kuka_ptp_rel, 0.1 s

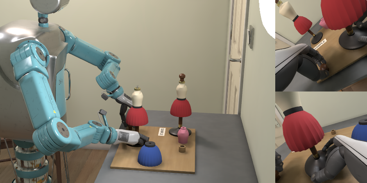R joints 38 48 -80 118 -31 -42 154, 447 -68 805, 29 82 -50, 94 -34 0, 35, tips 16 12 111, 16 81 112, 6 44 74. L joints 67 30 -90 124 21 -94 91, 420 73 816, 0 0 -100, -100 0 0, 20, tips 15 -27 124, 24 -61 125, 7 -63 125. Torso joints 266. Base. Camera 453 -1709 1504, 0 96 -29, 100 0 1

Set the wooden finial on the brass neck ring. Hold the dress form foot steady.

R: GRIP(35.0)
L: PTP_REL {A1 0.44, A2 -0.05, A3 0.57, A4 0.53, A5 0.75, A6 -0.70, A7 -0.19}
L: GRIP(3.6)
